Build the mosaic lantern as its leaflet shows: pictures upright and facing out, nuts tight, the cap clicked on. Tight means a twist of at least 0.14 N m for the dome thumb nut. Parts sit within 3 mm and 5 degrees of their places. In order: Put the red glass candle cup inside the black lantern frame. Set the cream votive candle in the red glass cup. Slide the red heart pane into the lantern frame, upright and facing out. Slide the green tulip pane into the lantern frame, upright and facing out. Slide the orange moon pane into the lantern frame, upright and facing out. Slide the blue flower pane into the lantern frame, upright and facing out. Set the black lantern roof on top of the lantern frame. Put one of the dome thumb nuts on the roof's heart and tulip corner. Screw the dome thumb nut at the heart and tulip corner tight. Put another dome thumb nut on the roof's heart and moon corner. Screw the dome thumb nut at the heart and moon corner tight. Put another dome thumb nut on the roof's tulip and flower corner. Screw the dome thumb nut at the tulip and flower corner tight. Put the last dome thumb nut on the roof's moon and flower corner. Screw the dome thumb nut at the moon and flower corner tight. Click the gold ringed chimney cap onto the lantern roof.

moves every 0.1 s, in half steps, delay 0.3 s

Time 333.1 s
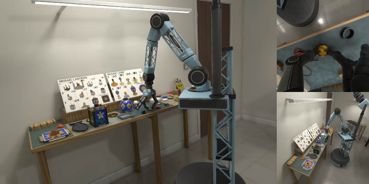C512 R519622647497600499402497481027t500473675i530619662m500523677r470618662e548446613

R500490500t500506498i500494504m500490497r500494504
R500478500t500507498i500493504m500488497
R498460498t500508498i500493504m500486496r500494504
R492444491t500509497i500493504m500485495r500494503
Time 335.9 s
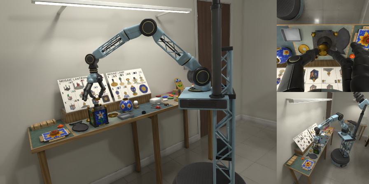C512 R415575589500600499414499450024t500476675i530596676m500522678r470595676e524459576

hold
R500500500
R500500500500502500500
R502502502500506500500
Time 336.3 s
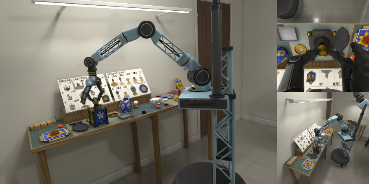C512 R414579589498600499414498449024t500476675i530596676m500522678r470595676e520462576

R502506502500510500500
R502510502500510500500
R500514502500506500500
R500516500
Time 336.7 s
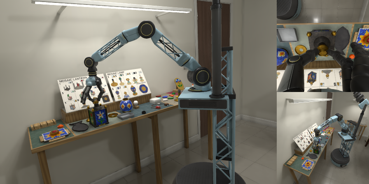C512 R414579589498600499413498452024t500476675i530596676m500522678r470595676e520462576

R500516500
R500512500e495504493
R500508500e497504494
R500512500e496506499
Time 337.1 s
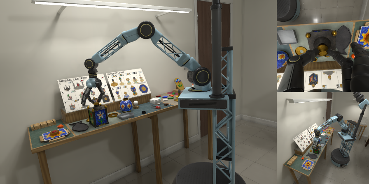C512 R414583589498600499411498455024t500476675i530596676m500522678r470595676e520463575

R500514502e496506499
R500516502
hold
R500518500
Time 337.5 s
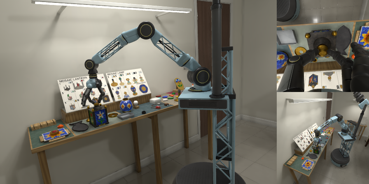C512 R414583589498600499411498455024t500475676i530596676m500522678r470595676e519464575

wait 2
R500510502
R500504502
R500500502
R500498500
R500498500
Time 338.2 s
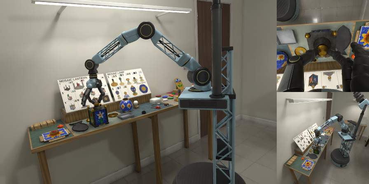C512 R414583589498600499411497455024t500475676i530596676m500522677r470595676e519464574

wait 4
R500496502
hold
hold
R500494502
hold
hold
Rt500509497i500499500m500487495r500499500
Rt500503499m500495499r500499500
Rt500499500i500501500m500501500r500501500
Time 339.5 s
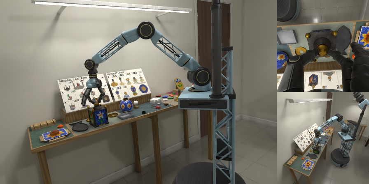C512 R414583589498600499411498455024t500475676i530596676m500522678r470595676e519464574

Ri500501500r500501500
R500496500t500499500m500501500
Rt500499500m500501500
Rt500497499m500503499
Rt500493499i500509495m500507499r500509495
R500500500t500491499i500517490m500508499r500517490
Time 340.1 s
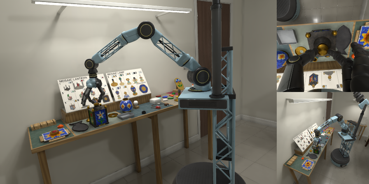C512 R414582589498600499411498455028t500473676i530596676m500524678r470596676e519463575

Rt500494500i500519489m500506500r500517490
Ri500518488r500516489
Ri500513490m500501501r500513490
R500496500r500511492
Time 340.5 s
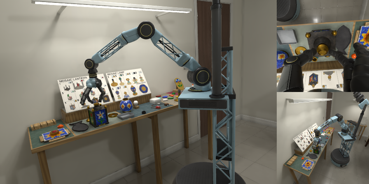C512 R414582589498600499411498455041t500466675i530607670m500531677r470606670e519464574

R500482500
R500464500t500498500i500505496m500502500r500504497
R502448500t500495500m500506500
R506440499499502504500t500491500i500505496m500509500
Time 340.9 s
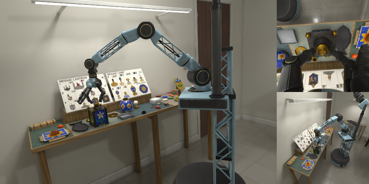C512 R414582589498600499411498455045t500465676i530620661m500533678r470623659e519464574

R518442499501500518500t500489500i500502498m500511500e560448484
R533448501501500532500e590428469
R540450500502500540500i500501499e604424469
R543452501503500542500e611428474
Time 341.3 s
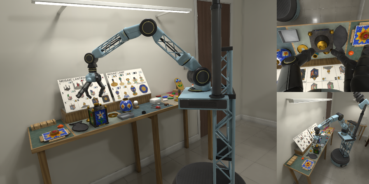C512 R414571589495600499411495456056t500460676i530625657m500539678r470624658e523460575

R545456503503500546500e617434481
R547458501504502548500e614442494
R541474504504502540500e589458514
R529492503504500528500
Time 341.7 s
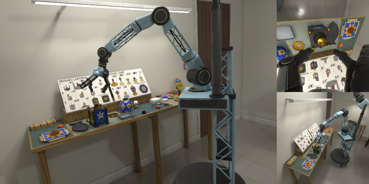C512 R422560589466594500416470455069t500453676i530623659m500545678r470624658e544444569

R512504502502500514500
hold
hold
R500500500500500500500
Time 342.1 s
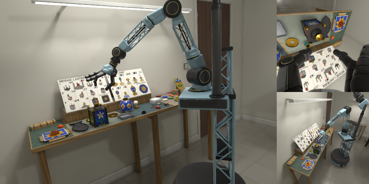C512 R429556589443582503427450454069t500453676i530623658m500545678r470624658e564435571

hold
hold
hold
hold
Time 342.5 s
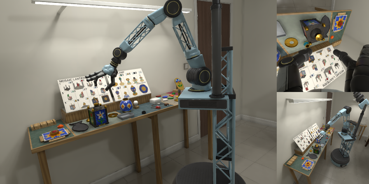C512 R429556589442581503427449455069t500453676i530623658m500545678r470624658e564434572

hold
hold
hold
hold
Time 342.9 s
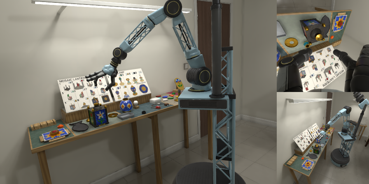C512 R429556589442581503427449455069t500453676i530623658m500545678r470624658e565434572

hold
hold
hold
hold
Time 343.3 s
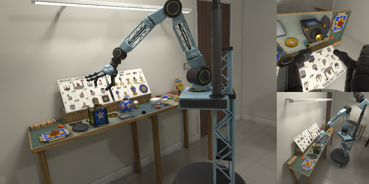C512 R429556589442581503427449455069t500453676i530623658m500545678r470624658e565434572

done
